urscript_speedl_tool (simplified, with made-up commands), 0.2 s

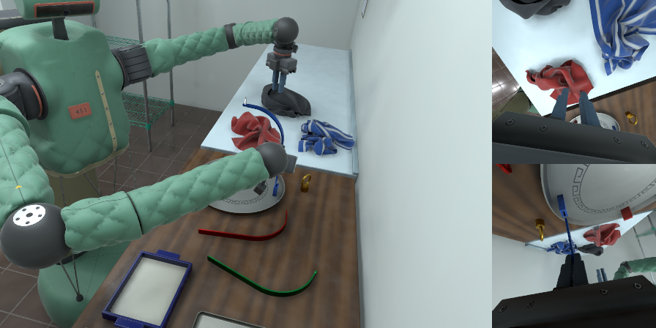R 147 576 882, 25 53 81, -96 0 29, 3. L 162 502 1268, 0 100 0, 66 0 -76, 22. Base. Camera 716, 5 56 83, 100 -8 0

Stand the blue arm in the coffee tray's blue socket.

right: speedl(in_tool([-0.001, 0.002, 0.000, 0.00, 0.00, 0.00]), a=5)
right: rq_move(255)
left: speedl(in_tool([0.000, 0.000, 0.000, 0.00, 0.00, 0.00]), a=5)
left: rq_move(205)
set_base([0.000, 0.000, 0.00])
